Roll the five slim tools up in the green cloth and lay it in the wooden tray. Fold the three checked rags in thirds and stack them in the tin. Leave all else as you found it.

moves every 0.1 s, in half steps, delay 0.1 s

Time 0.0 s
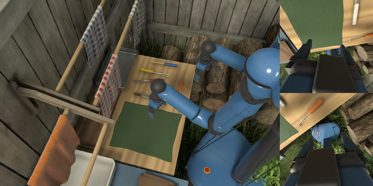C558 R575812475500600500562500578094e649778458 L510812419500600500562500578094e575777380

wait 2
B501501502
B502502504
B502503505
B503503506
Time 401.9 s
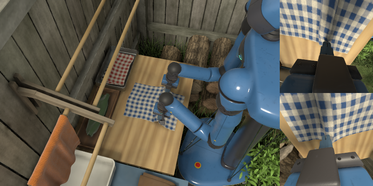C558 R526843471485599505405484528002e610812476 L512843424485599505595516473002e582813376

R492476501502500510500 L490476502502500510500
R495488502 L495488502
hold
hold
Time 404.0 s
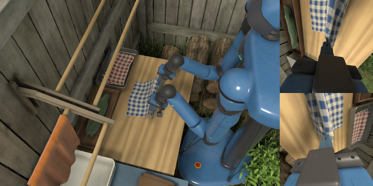C558 R512820476459590512413457525002e601811475 L498820428459590512587543475002e573813383

R458430514507500521500 L456430515505500522500
R461434515506500519500 L458436514506500519500
R463440515506500517500 L463440515506500517500
R466446513506500517500 L467444515505500515500
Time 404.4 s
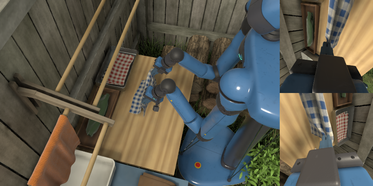C558 R504807478447583516420445523002e596809475 L490807431447583516580556477002e568812387

R472448515505500515500 L472448515504500514500
R475450518503500512500 L476452515504500514500
R476450520503500512500 L479452521503500512500
R479450522503500512500 L480450524502500510500
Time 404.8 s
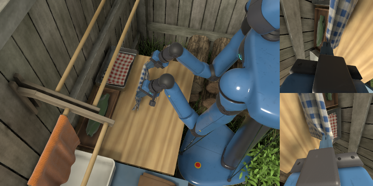C558 R496794482437576518427435521002e588806475 L483794435437576518573565479002e559810394

R482452528502500510500 L482452528502500510500
R483454530502500510500 L483454530502500510500
R485460531504500509500 L485458529502500510500
R485464531504500509500 L485464531502500510500
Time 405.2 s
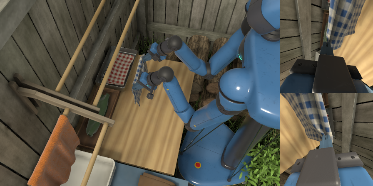C558 R493785487432571519432430520002e583804477 L479785440433571519569570480002e554808399

R485472531501502508500 L485474531503500507500
R485480531501502506500 L485482531502500505500
R485490531502500505500 L485488531502500505500
R485494531 L485492531
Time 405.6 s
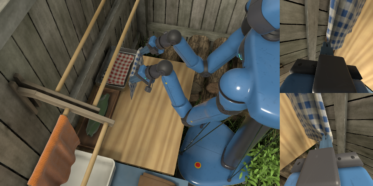C558 R489778495428567521436425519002e579802480 L475778448429567521564574481002e550805405

R486494533502500504500 L485494531500500504500
R486494533502500504500 L486494533501500506500
R486496537502500504500 L485496535
R486496537501500506500 L486496537502500504500
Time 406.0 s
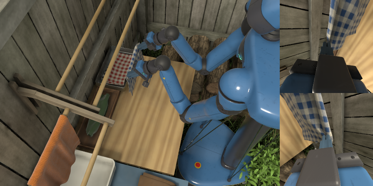C558 R486777501427565521438424518002e578802483 L472777454427565521562576482002e549803408

R485496540 L487496539502502504500
R486496542502500504500 L488496541502500504500
R486494542502500504500 L486494542502500504500
R486496542502500504500 L486496542500500504500
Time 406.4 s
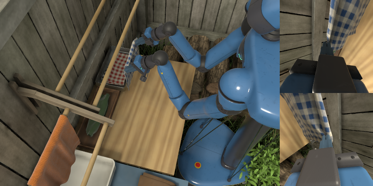C558 R482777510425563522440422517002e577801487 L469777463425563522560578483002e548801412

R488496541502500504500 L486496542502500504500
R488496541 L488496541502500504500
R488496541502502504500 L489496538
R487496539 L489498538501500502500
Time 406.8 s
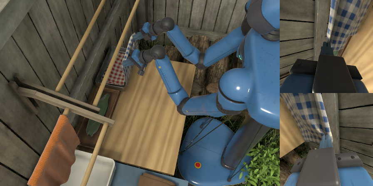C558 R479776519424561522441421516002e576799491 L466776472423561522558580483002e546798417

R489496538502500504500 L489498538502500504500
R490496537 L488496536
R491498535 L489496534
R491498533501500502500 L491496533501502502500
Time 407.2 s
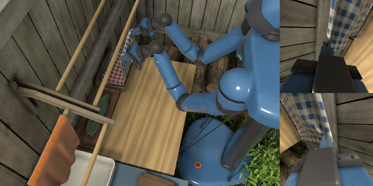C558 R476775529423559523443419516002e574797496 L463775481422559522557581484002e544794423

R491498528 L493498529
R493498527501500502500 L493498527501500502500
R494496525 L494498525
R495498522499500503500 L496498521501500502500
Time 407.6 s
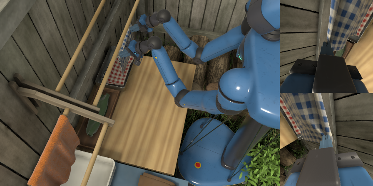C558 R474775534422558523444419516002e574796498 L461775487422558523556581484002e543793425

R497498519 L497498517
R497498512501500502500 L495500513501500502500
R497498508 L497498508
R498498505 L500498504
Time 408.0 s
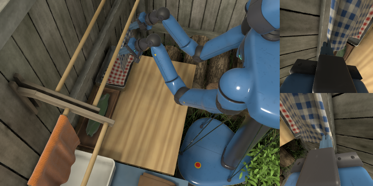C558 R473775539421557522445418516002e573795500 L460775491421557523555582484002e543791427

hold
hold
hold
L500500500
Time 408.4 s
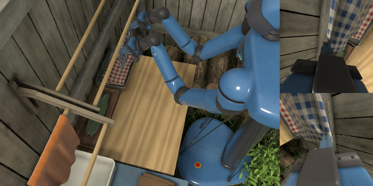C558 R473775539421557522445418515002e573795501 L460775492421557523555582484002e543791428

hold
hold
hold
hold
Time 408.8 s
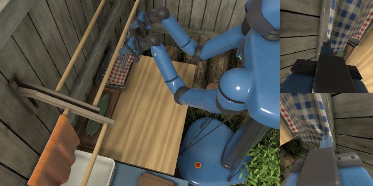C558 R473775539421557522445418516002e573795501 L460775492421557523555582484002e543791428

hold
hold
hold
hold
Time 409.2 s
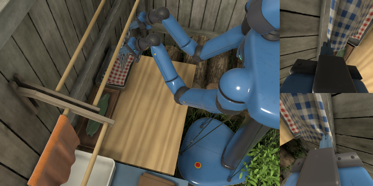C558 R473775539421557522445418516002e573795501 L460775492421557523555582484002e543791428

hold
hold
hold
R508500499499500498500 L507500497499500498500
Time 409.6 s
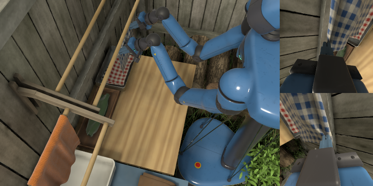C558 R473775539421557522445418516002e573795501 L460775492421557523555582484002e543791428

R515502495498500496500 L515500493498500496500
R523502492499502494500 L525502491498500495500
R530502489499502492500 L532502488497500493500
R535504486497500488500 L535504486497500488500
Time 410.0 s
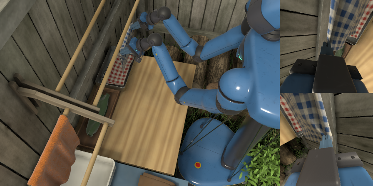C558 R478775538424561522441421517002e574796500 L464775490424561522558579483002e544791427

R537506485496500486500 L535506486496500486500
R532504488496500486500 L532506488496498486500
R526506490497500488500 L526506490496500486500
R521508493496500486500 L520508491496500486500
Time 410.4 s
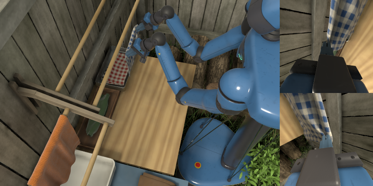C558 R485777535430568521434427519002e574796500 L471777488430569521566573481002e545791428

R516510493495500485500 L516512491496500486500
R513514494495500485500 L512514492495500485500
R513518494494500483500 L512516492494500483500
R512520492494500483500 L513520494494500481500
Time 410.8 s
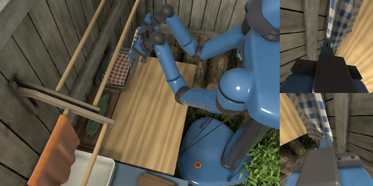C558 R488780534437576518427435521002e573795501 L474779486437576518573565479002e544791428

R510520493496500482500 L511520495494500481500
R511522495495500480500 L508520494494500483500
R509520496494500483500 L508520494495500485500
R506518495495500485500 L509518496495500485500
